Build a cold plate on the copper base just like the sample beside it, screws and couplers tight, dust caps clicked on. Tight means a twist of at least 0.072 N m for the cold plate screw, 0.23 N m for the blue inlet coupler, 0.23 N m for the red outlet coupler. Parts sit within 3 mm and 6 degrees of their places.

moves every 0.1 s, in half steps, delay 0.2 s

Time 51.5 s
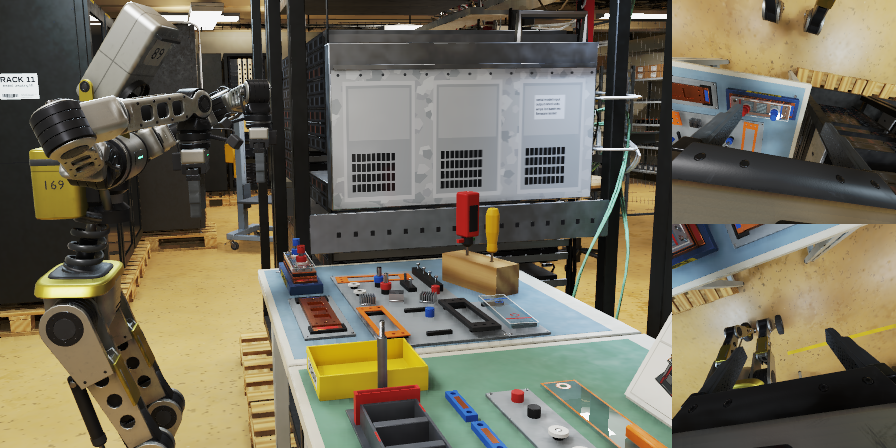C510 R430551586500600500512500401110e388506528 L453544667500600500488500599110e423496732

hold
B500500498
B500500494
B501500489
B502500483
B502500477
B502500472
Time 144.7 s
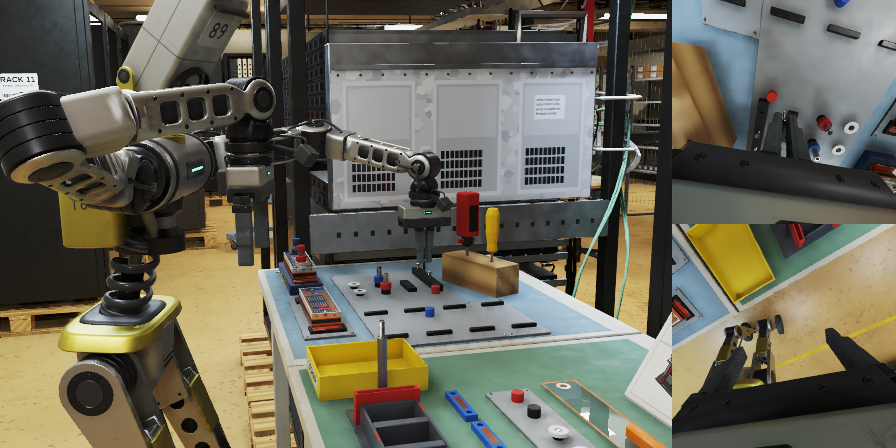C510 R471551482500600500494500400110e419506433 L548587616500600500402500482008e488518653

L407500411
L407500411
L407500410e516484467
L407500410
L407500411
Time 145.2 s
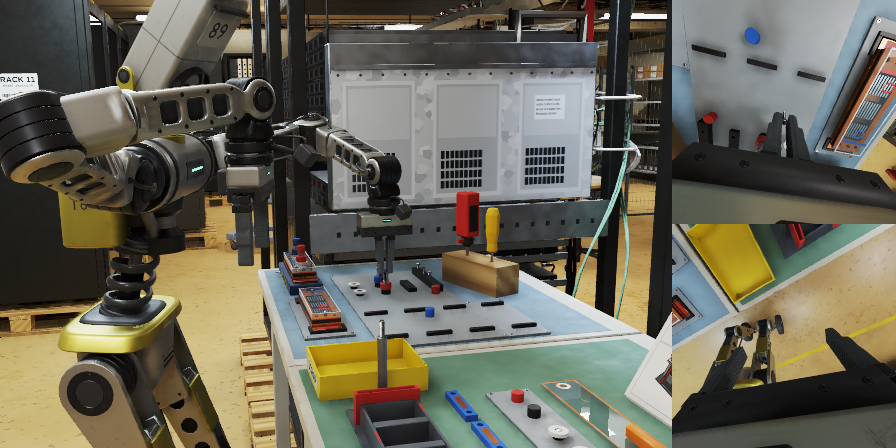C510 R471551482500600500494500400110e419506433 L523588593501600500402501482008e487515653

L412502416
L420500421
L433500435
L446500451
L464500468
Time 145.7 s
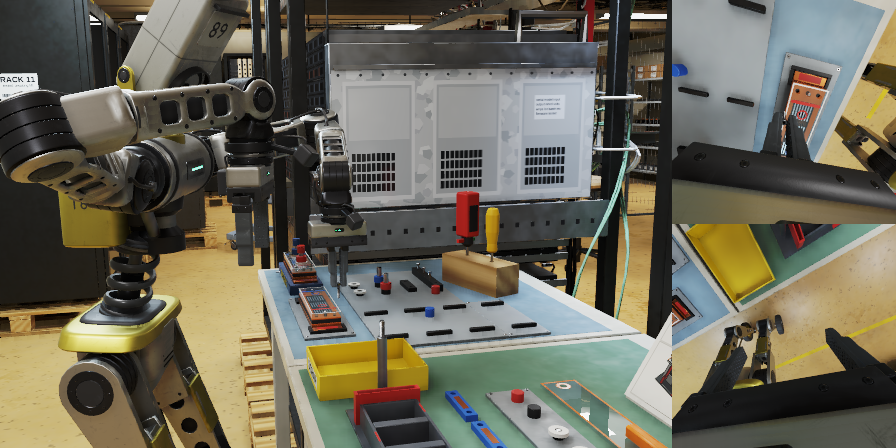C510 R471551482500600500494500400110e419506433 L499588569501600500402501482008e493512638

L481500480
L492502491
hold
L500500500
hold
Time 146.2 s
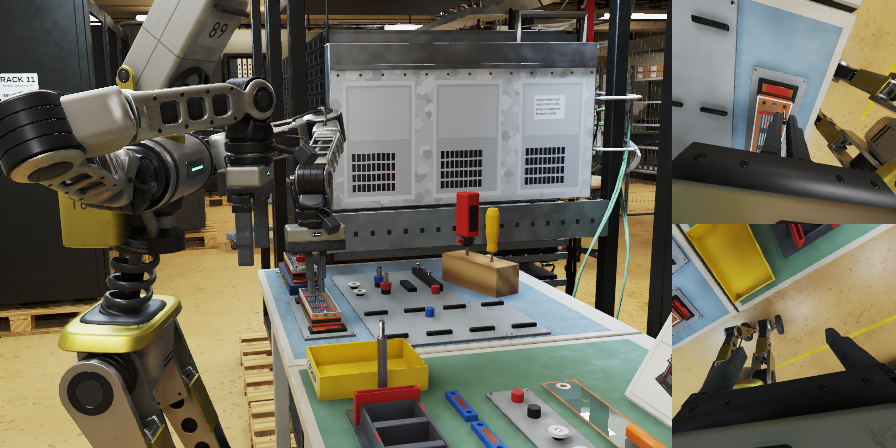C510 R471551482500600500494500400110e419506433 L490588561500600500402500482008e495512630

hold
L500504500501500497500e499494494
L500510500500500496500e500494496
L500514500
L500514500499500498500
L500512500
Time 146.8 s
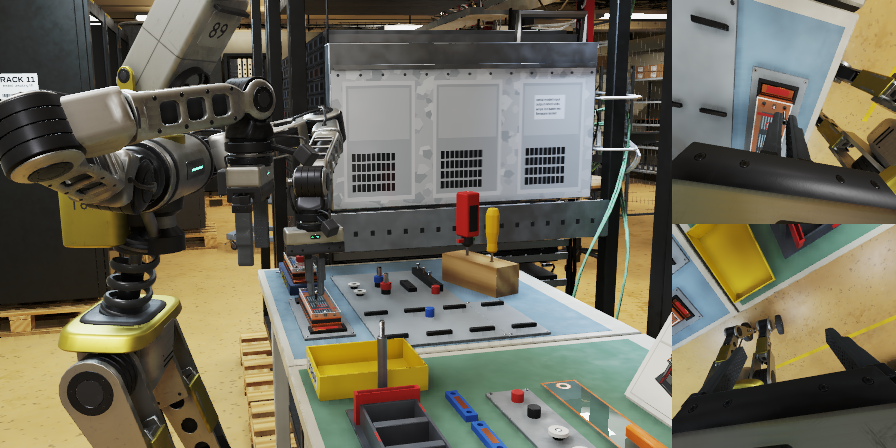C510 R471551482500600500494500400110e419506433 L490589561502600500402502482008e495511629

L500510500
L500512500
L500516500
L500516500
L500514500
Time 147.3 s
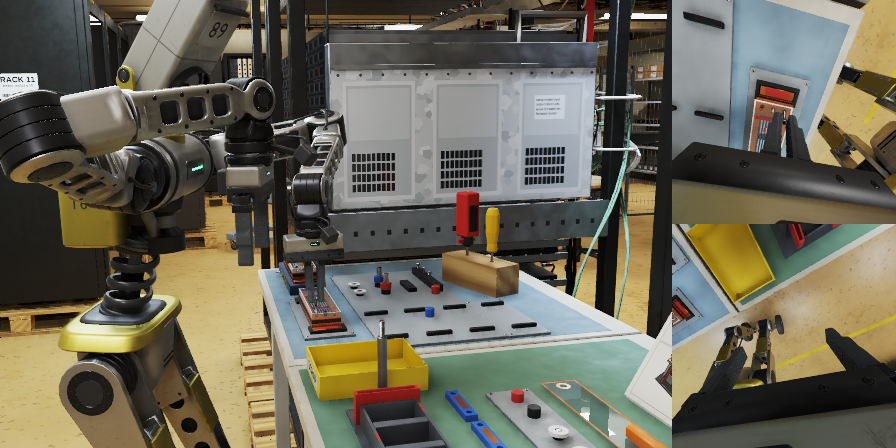C510 R471551482500600500494500400110e419506433 L490593561503600500402502482008e496513628

L500514500
L500514500
L500510500
L500506500
hold
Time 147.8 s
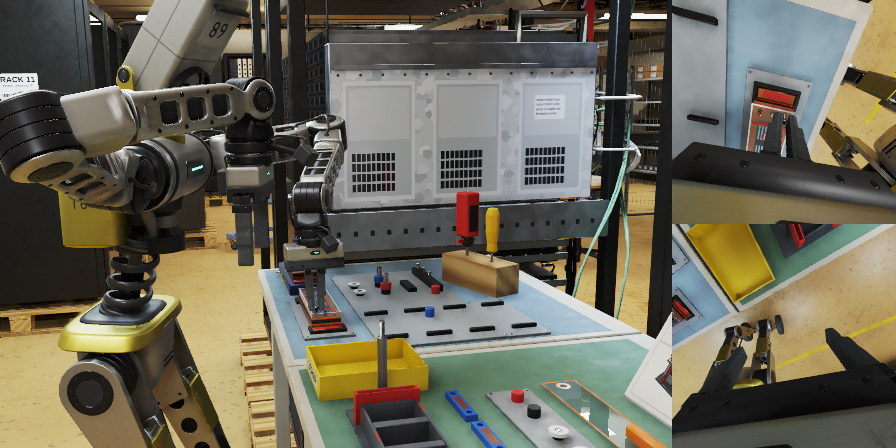C510 R471551482500600500494500400110e419506433 L490597561503600500402503482008e496515628

hold
hold
L500500500500500500514
L500500500500500500510
hold
hold
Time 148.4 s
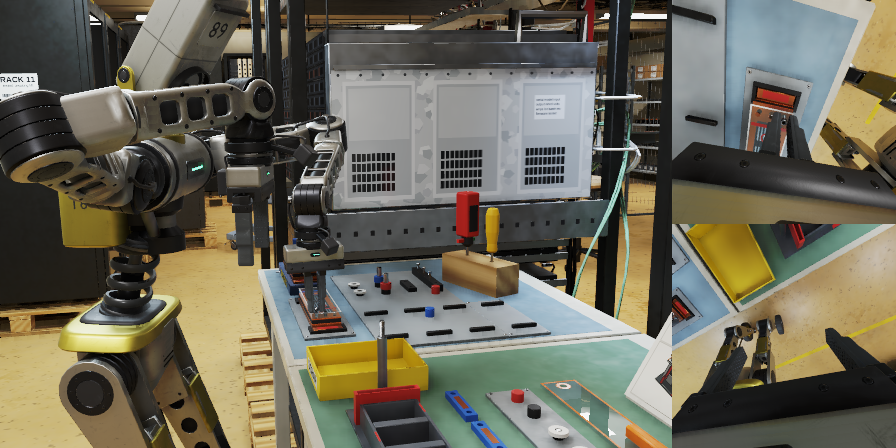C510 R471551482500600500494500400110e419506433 L490597561503600500402503482022e496516628

L500492500
L501480502
L505476507500498500500
L513482516500496500500
L525490528500494500506
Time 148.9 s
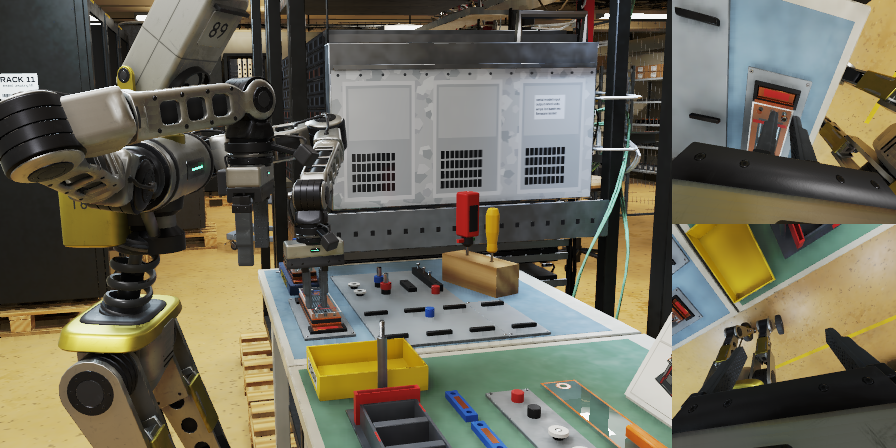C510 R471551482500600500494500400110e419506433 L490595561503600500402503481018e496515628

L538496542500492500500
L551498558500488500500
L563500575500486500500
L574500586501484502500e472500567
L581500591501482502500e469502565
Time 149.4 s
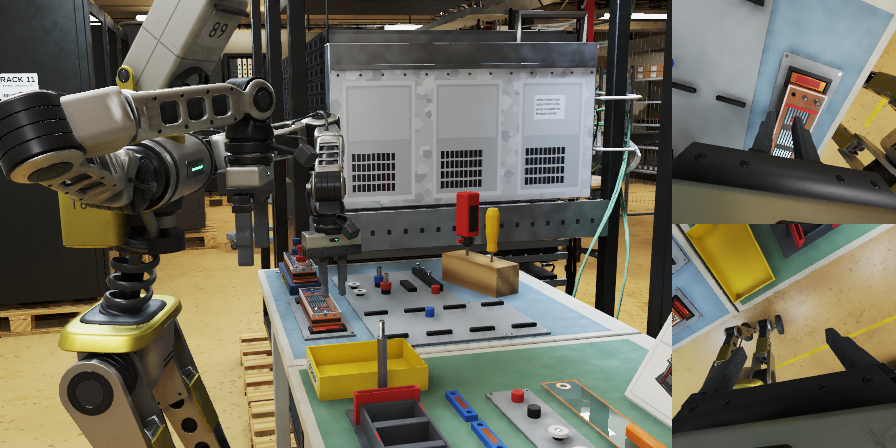C510 R471551482500600500494500400110e419506433 L500592573503600500404502473024e493514639

L582500595500480500500e469504559
L581500598500480500500
L582500595500482500500
L582500595501482502500
L584500594501480502500
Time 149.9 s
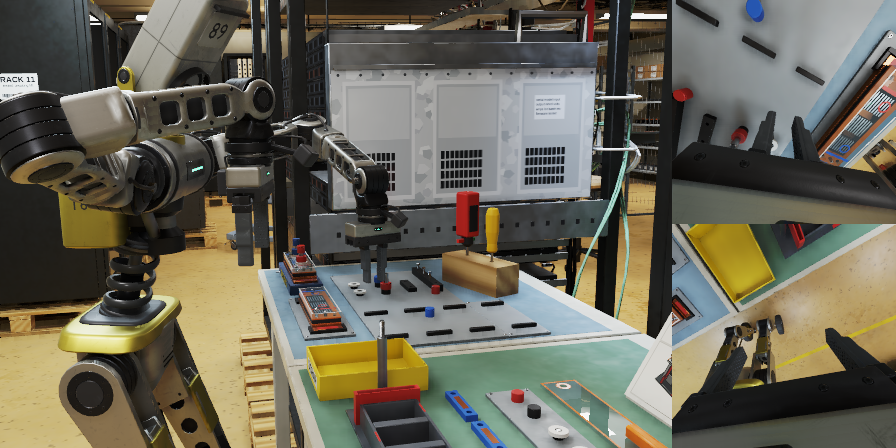C510 R471551482500600500494500400110e419506433 L523592599501600500410501457024e485515656

L584500594502480499500
L579500592502482499500
L573498584500484500500
L563500571500486500500
L551500557502488499500
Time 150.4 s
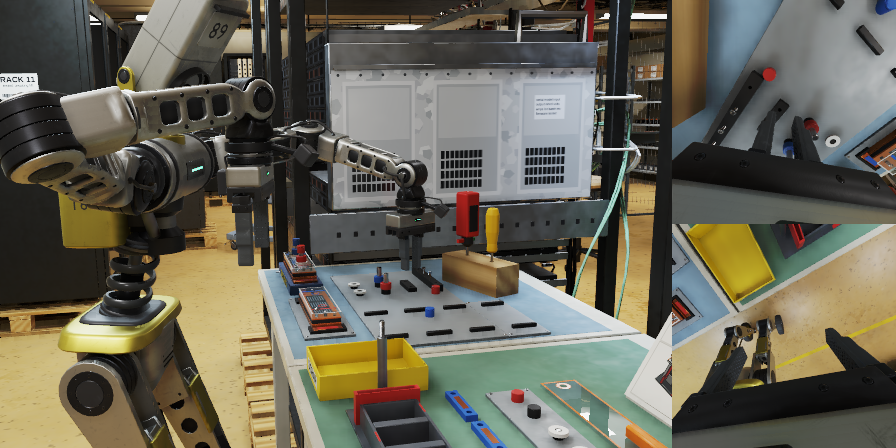C510 R471551482500600500494500400110e419506433 L545592625500600500419500441024e484519659

L536500539502492499500
L524498525501496497500
L512500512
L504500505
hold
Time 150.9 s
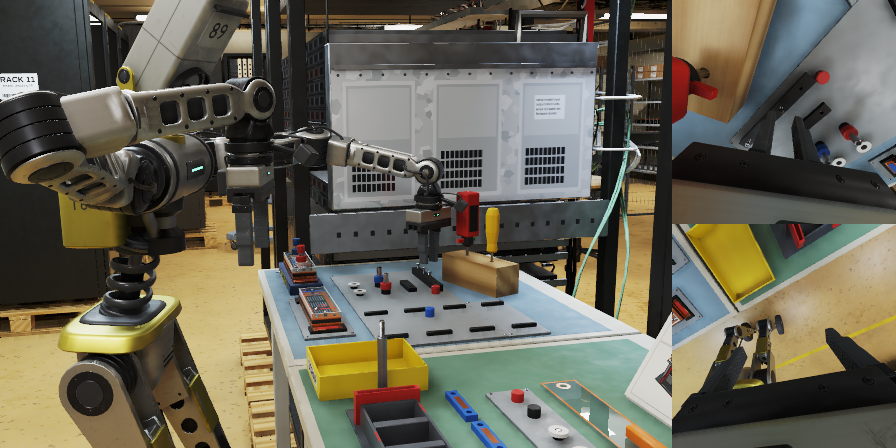C510 R471551482500600500494500400110e419506433 L556592637500600500424500435024e487522654

L500500500500498500500
hold
hold
hold
L502508499
L503518501500502500500
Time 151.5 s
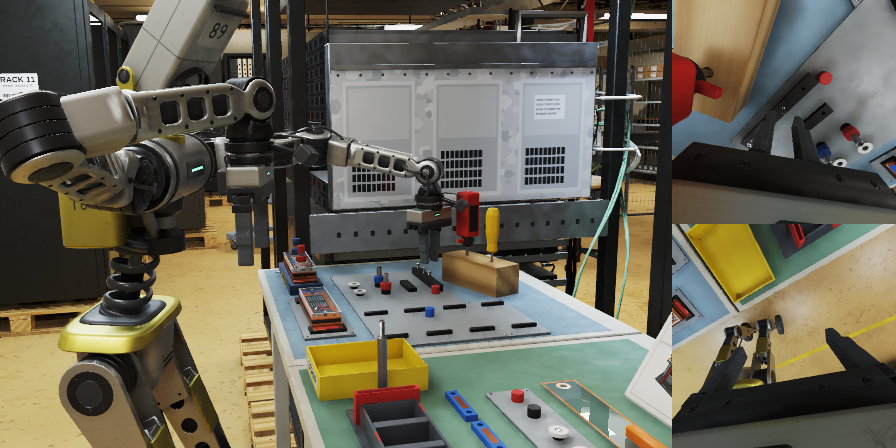C510 R471551482500600500494500400110e419506433 L556592637500600500425500434024e487523654

L503524501
L502524499
L502520499
L500516500
L500512500
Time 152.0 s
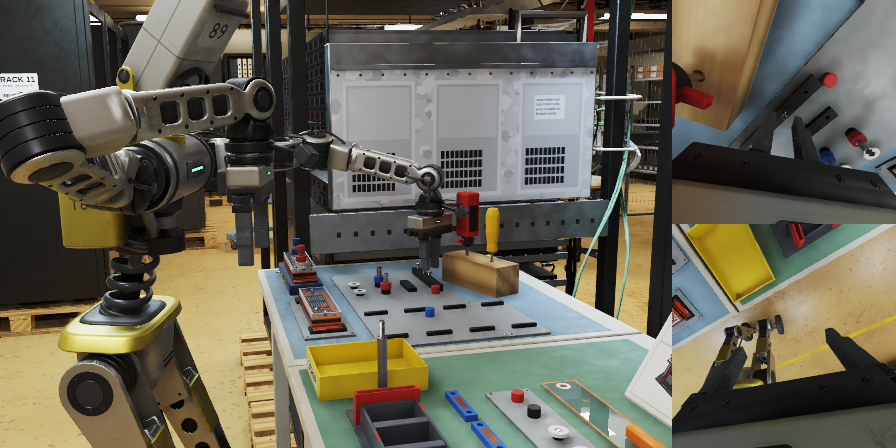C510 R471551482500600500494500400110e419506433 L556597637500600500424500435024e488525653

L500506500
L500502500
L500500500500500500476
hold
hold
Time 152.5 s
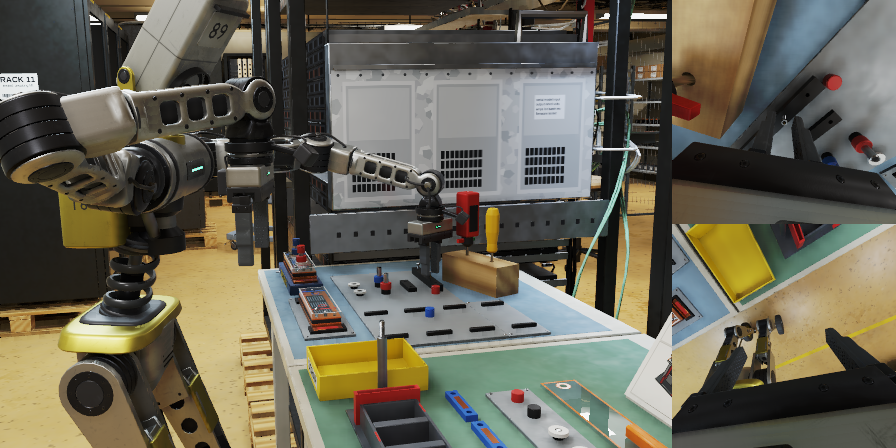C510 R471551482500600500494500400110e419506433 L556599637500600500424500435024e488526653

hold
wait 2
L500484500
L500466500
L497450499e498470505
L495446493501502502500e494464502
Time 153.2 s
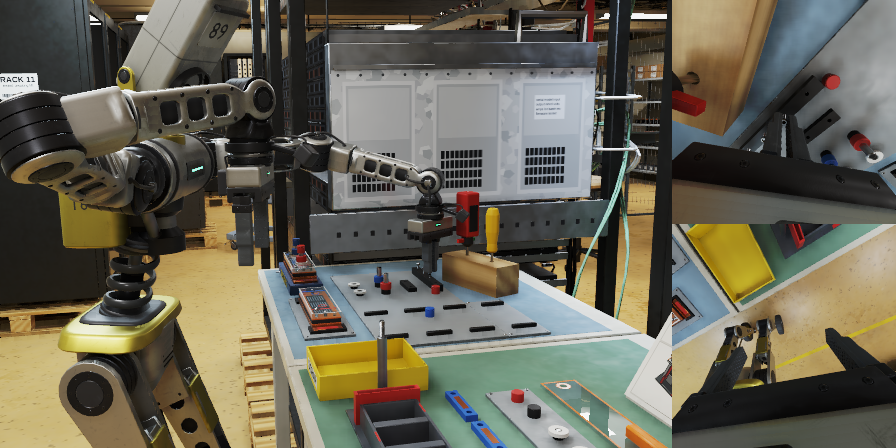C510 R471551482500600500494500400110e419506433 L556596637500600500424500435008e488525653

L486462482501504502500e492474508
L476484469501506502500
L463494450500510500500
L450500434500514500500
L437500418500516500500
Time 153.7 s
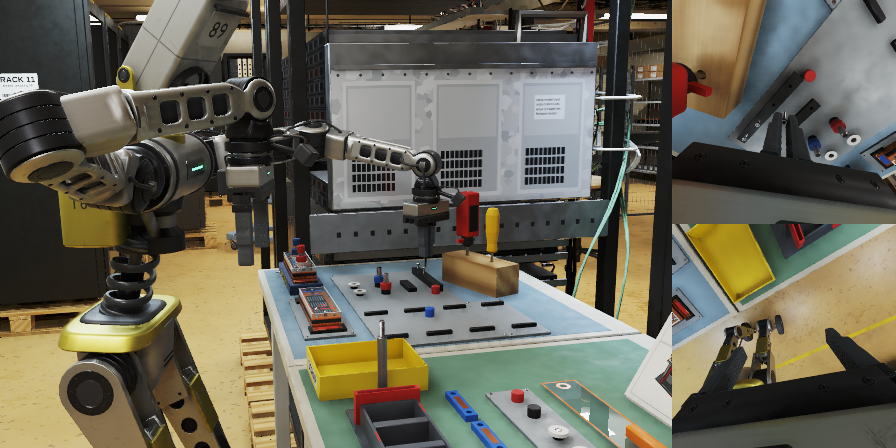C510 R471551482500600500494500400110e419506433 L552588632500600501422500438008e486519655

L426500405498518501500
L422500401498520501500
L421500399499520503500e508484483
L421500397499520503500e513482475
L421500397500520500500
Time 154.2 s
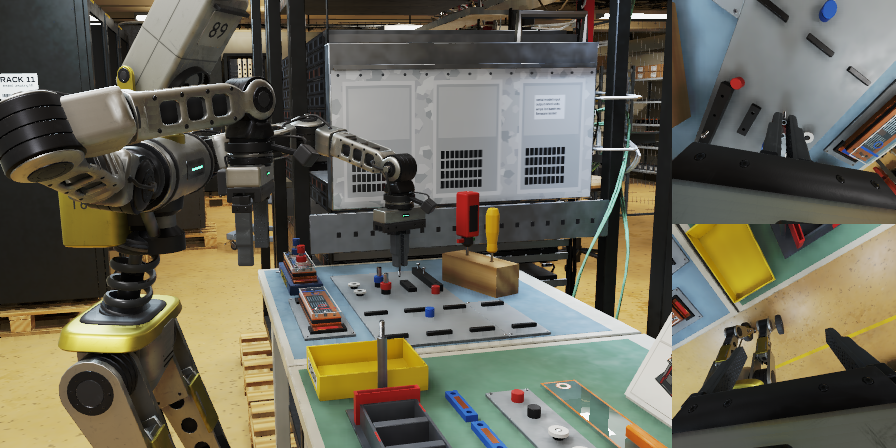C510 R471551482500600500494500400110e419506433 L533588608500600500412501452008e484515658

L421500399500520500500
L422500401498520501500
L426502404498520501500
L431500410499518503500
L444500426501516502500e521490437
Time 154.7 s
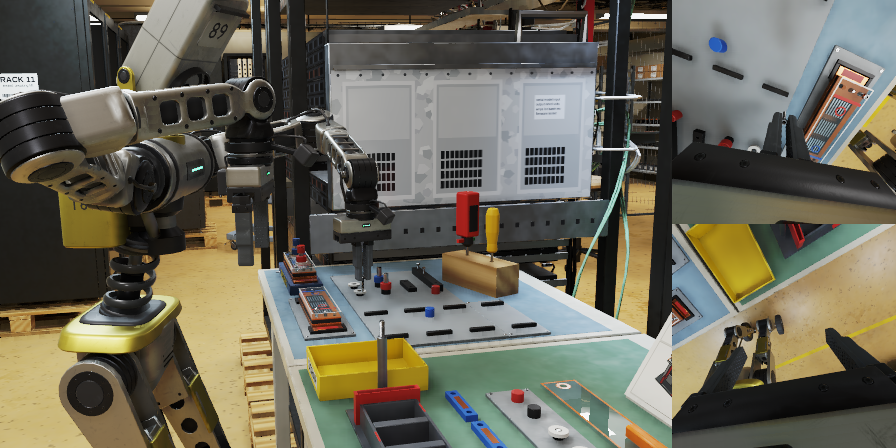C510 R471551482500600500494500400110e419506433 L512588580500600500405501470008e490512647

L456500443500512500500
L471500463498508501500
L482500477
L492500491
hold
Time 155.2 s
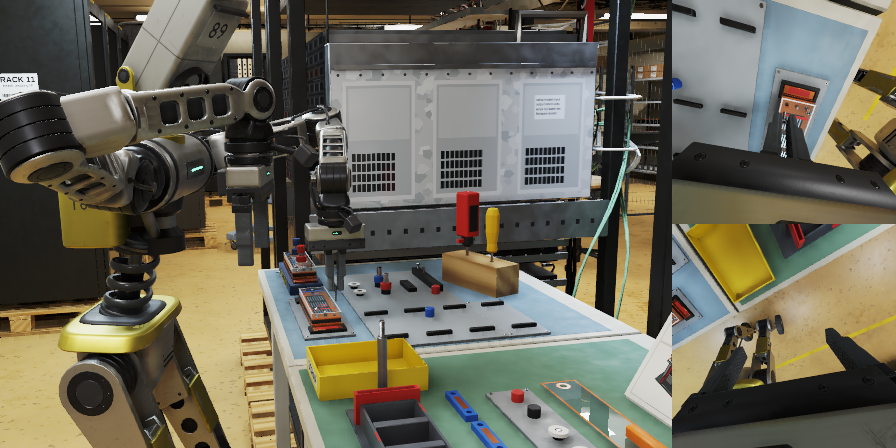C510 R471551482500600500494500400110e419506433 L499588563500600500402500481008e495511632

hold
L502506499500500496500
L504510498501502491500
L502512499499500492500
L502512499
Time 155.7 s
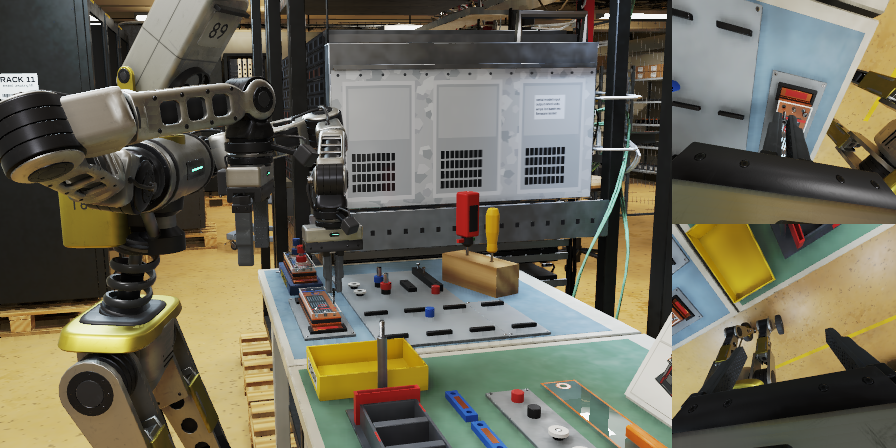C510 R471551482500600500494500400110e419506433 L498589563502600500402502482008e495511631

L501514502499500498500
L500512500
L500514500
L500516500
L500516500
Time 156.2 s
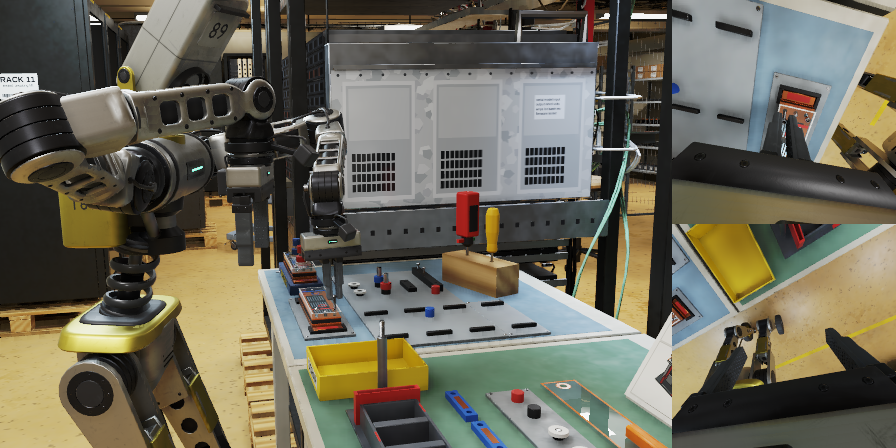C510 R471551482500600500494500400110e419506433 L499592562505600500402505482008e495512631

L500514500
L500514500
L500514500
L500510500
L500506500
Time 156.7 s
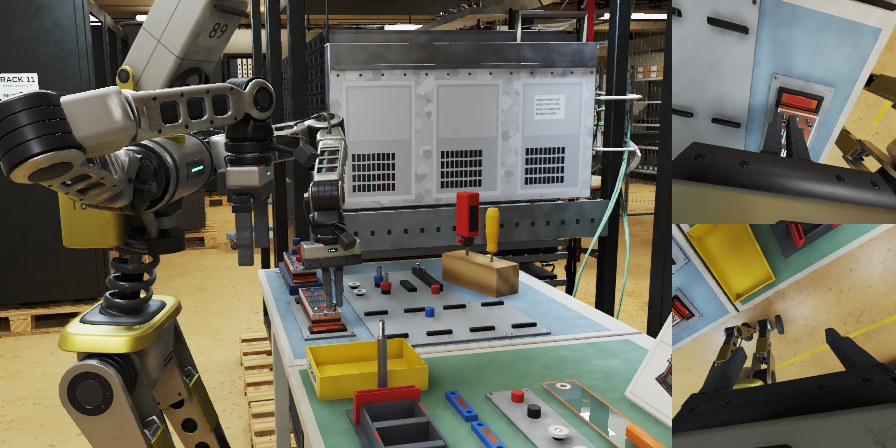C510 R471551482500600500494500400110e419506433 L499596563505600500402505482008e496514630

hold
hold
L500500500500500500515
L500500500500500500510
hold
hold
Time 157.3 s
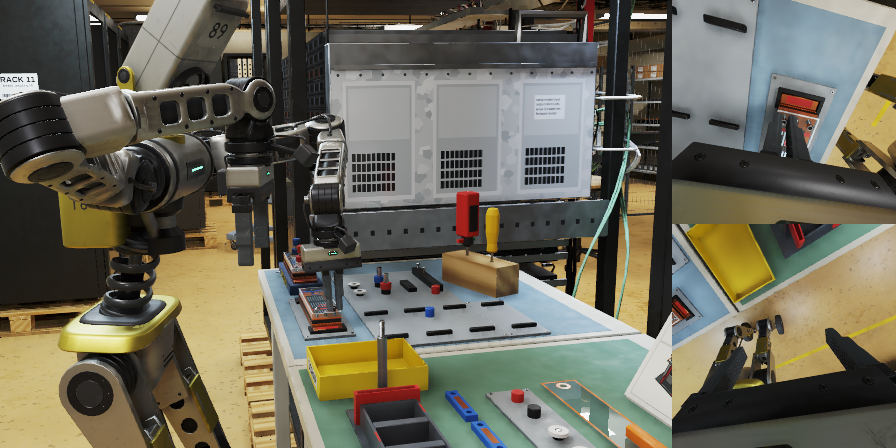C510 R471551482500600500494500400110e419506433 L499597563505600500402505482016e496515630

L500498500
L500486500
L501474502
L507474512
L515480524500500500506
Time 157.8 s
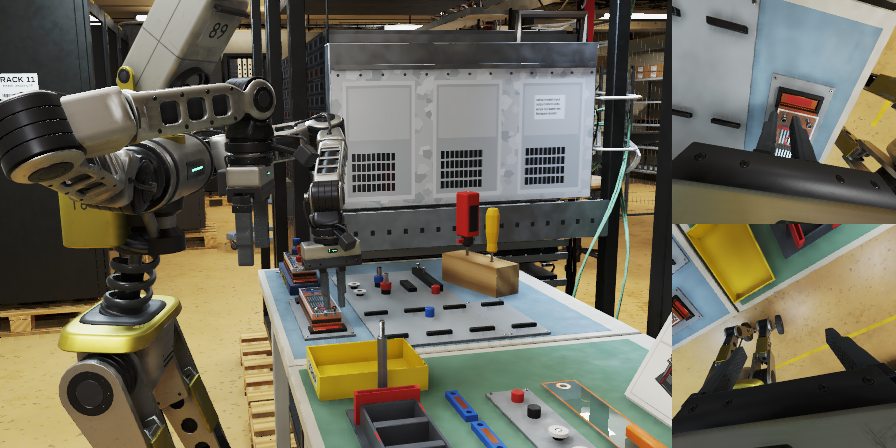C510 R471551482500600500494500400110e419506433 L499595563505600500402505482018e496514630

L526488541
L537496556501500502500
L550502574e479498557
L559502590
L567500600
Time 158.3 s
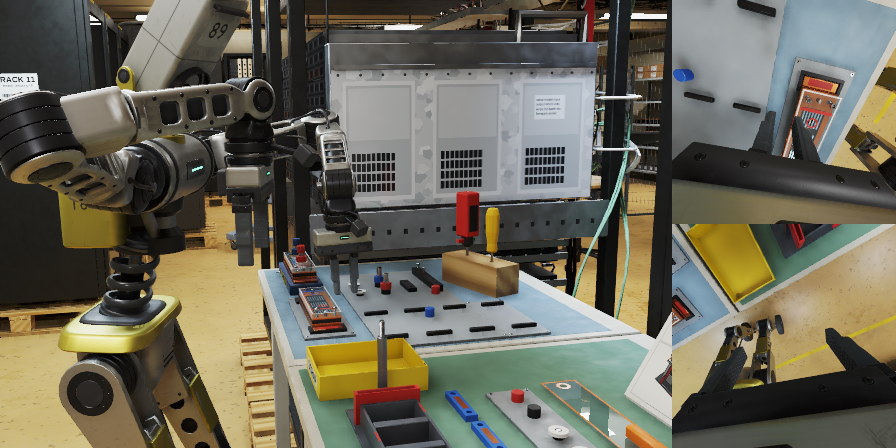C510 R471551482500600500494500400110e419506433 L506592573504600500402504482024e493512639

L569500605501500502500
L570500607
L570500607501500502500
L570500607
L570500607e485508522
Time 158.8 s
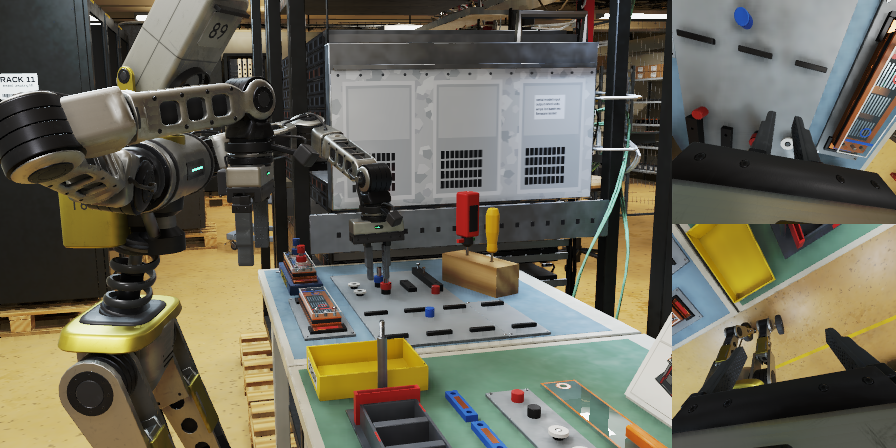C510 R471551482500600500494500400110e419506433 L525592602503600500402503482024e484515657

L570500607501500502500e490506513
L569498605
L564500599
L557500587
L548500571503502501500
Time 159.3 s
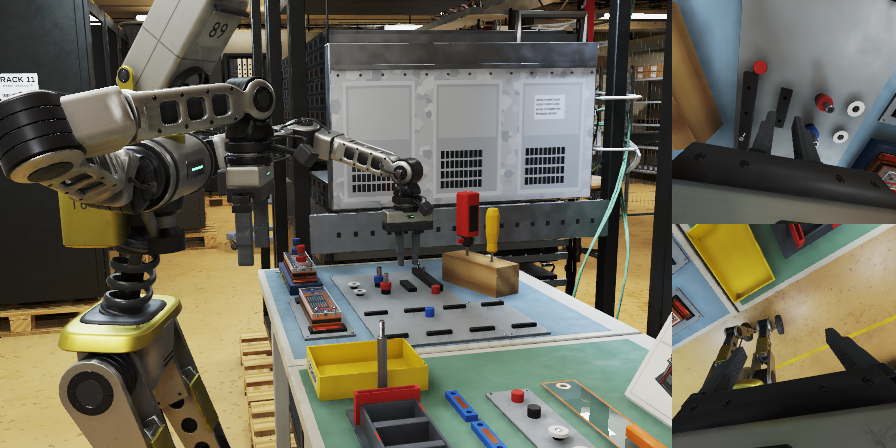C510 R471551482500600500494500400110e419506433 L544591631501600499402501481024e481518663

L538500553
L526504535
L514506522
L507504510
hold
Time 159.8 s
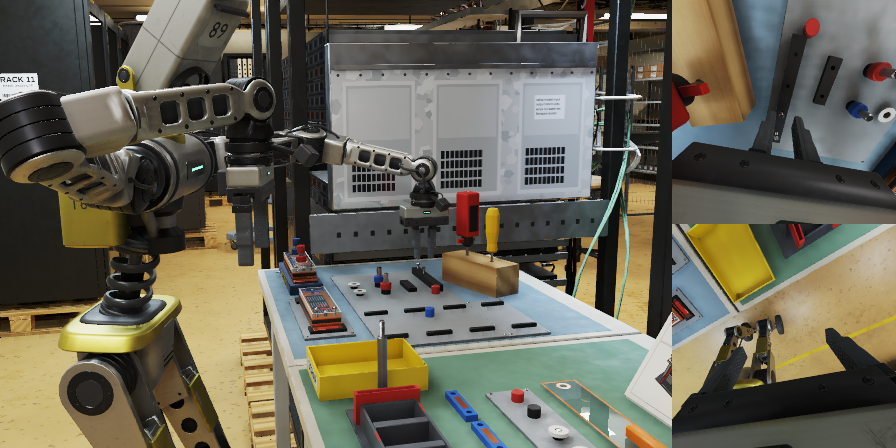C510 R471551482500600500494500400110e419506433 L554592647500600500402500482024e484522659

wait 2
L500500500
hold
L500502500
L499508503
L497516503498498501500
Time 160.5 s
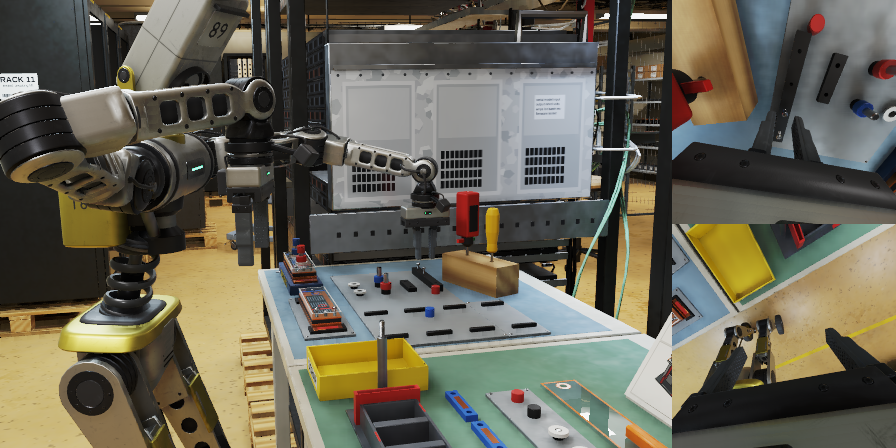C510 R471551482500600500494500400110e419506433 L555592647501600500402501482024e485522658

L497522503
L498524501
L500522500
L500516500
L500510500
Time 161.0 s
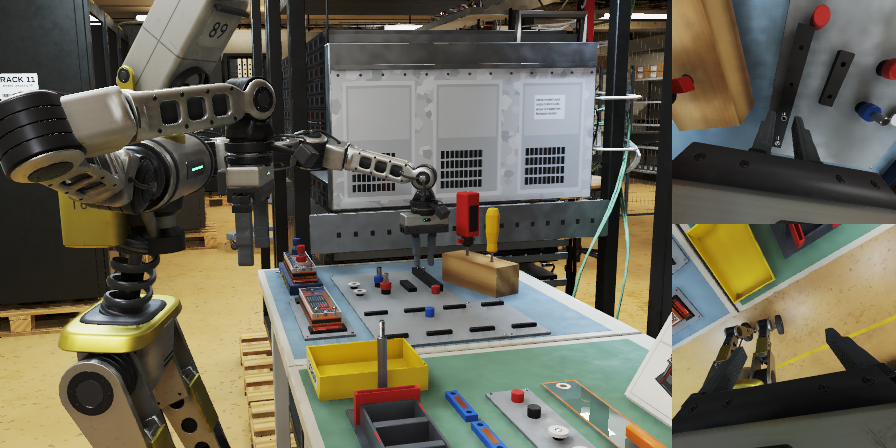C510 R471551482500600500494500400110e419506433 L554598648500600500402500481024e485525658

L500506500
hold
L500500500500500500476
L500500500
hold
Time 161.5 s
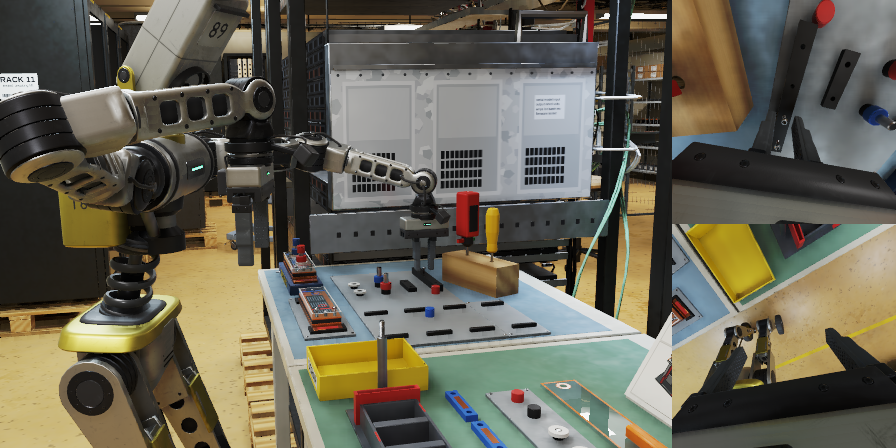C510 R471551482500600500494500400110e419506433 L554600648500600500402500481024e485526658

hold
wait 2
L500482500
L500462500
L497446499
L491440495
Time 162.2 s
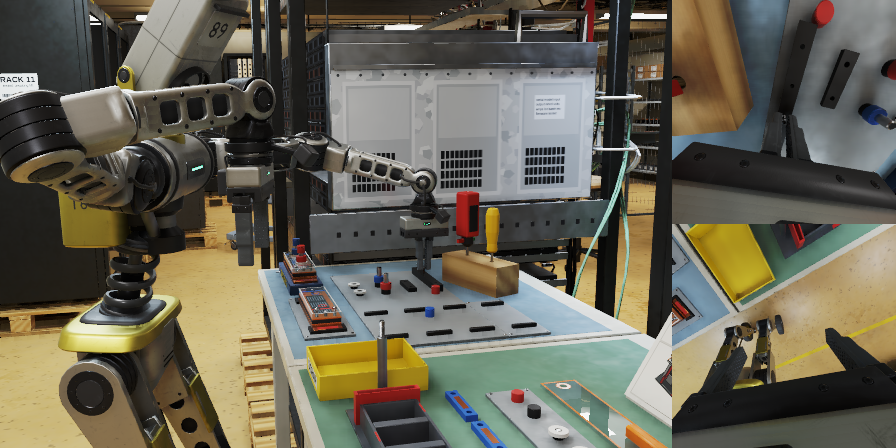C510 R471551482500600500494500400110e419506433 L554598648500600500402500481008e485525658

L478454485
L463474475
L440490463e464478537
L420498450e460476539
L403500437e455486541
